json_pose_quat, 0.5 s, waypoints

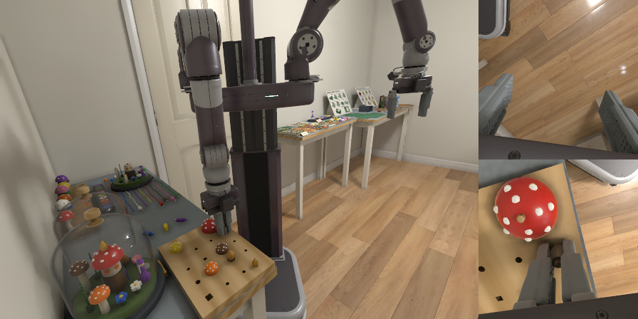R 367 -90 817, 0 0 -100, -61 79 0, 13. L 68 547 1057, 0 0 -100, 0 100 0, 94. Base. Camera 879 25 1199, -94 -10 -32, -8 99 -8
{"right": {"position": [0.367, -0.090, 0.817], "rotation": [0.001, 0.325, -0.946, -0.001], "gripper": 0.013}, "left": {"position": [0.068, 0.547, 1.057], "rotation": [0.001, 0.000, -1.000, 0.001], "gripper": 0.094}, "base": [0.000, 0.000, 0.000]}

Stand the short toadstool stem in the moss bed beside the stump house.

{"right": {"position": [0.364, -0.097, 0.887], "rotation": [-0.001, 0.321, -0.947, 0.000], "gripper": 0.008}, "left": {"rotation": [0.000, 0.000, -1.000, 0.000]}}
